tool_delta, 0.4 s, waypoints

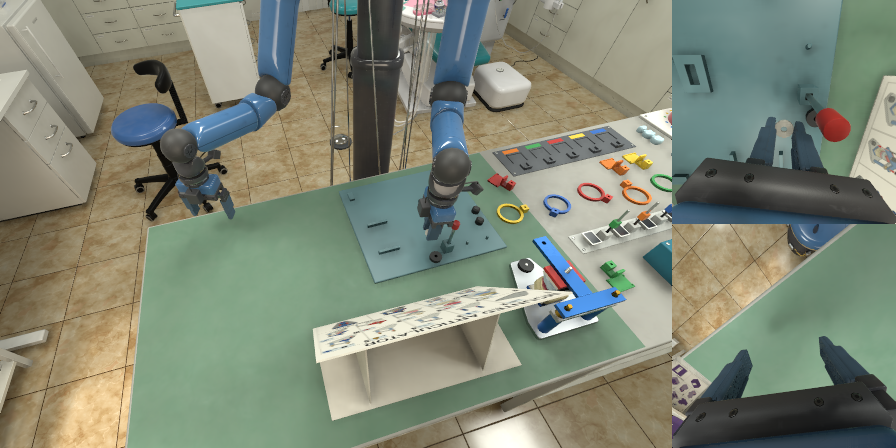R -366 675 587, 0 100 0, 99 0 -15, 94. L 220 696 518, 0 100 0, 8 0 -100, 25. Base. Camera 761, -3 79 62, 100 4 0

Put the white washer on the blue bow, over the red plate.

R499500500 L539598422500501499490 B500500500
